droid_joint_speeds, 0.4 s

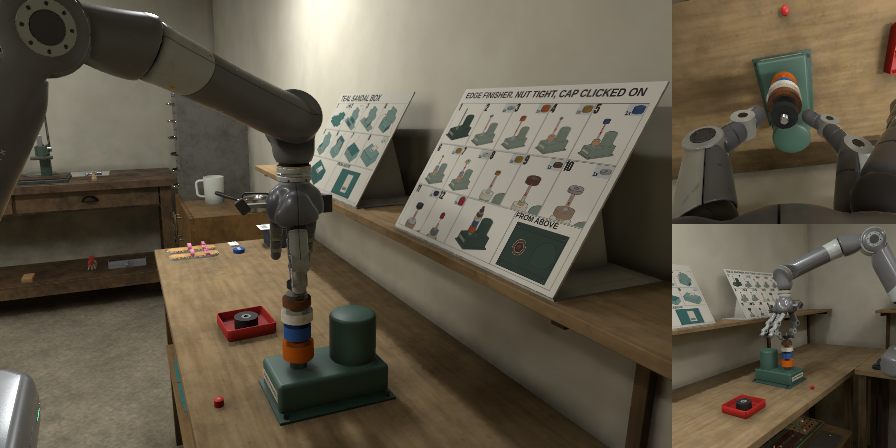R joints -15 20 5 92 -25 80 -77, 581 173 234, 0 0 -100, 27 96 0, 47, tips 0 -36 176, 30 124 157, 0 34 178, -30 123 159. Torso joints 706. Camera 264 -660 543, 42 88 -23, 90 -43 0

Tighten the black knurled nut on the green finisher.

[0.18, 0.00, 0.22, 0.01, -0.07, -0.01, -1.84, 0.72, 0.000, 0.007, 0.000, 0.000, 0.000, 0.000, 0.000, -0.008, 0.000, 0.000, 0.000, 0.000, 0.000]
